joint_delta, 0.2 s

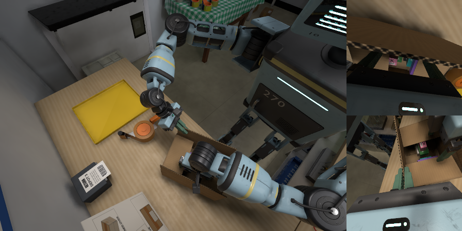R joints 119 50 -116 93 -37 69 86, 448 -195 173, -33 61 -72, 88 47 0, 4. L joints 97 1 -86 69 -103 90 97, 512 -47 104, 1 0 -100, 48 -88 0, 108. Torso joints 466. Base. Camera 668 8 782, -32 -41 -85, -80 60 0

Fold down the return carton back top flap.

R497497501494502501498496 L498500499497499497498499 B500500500
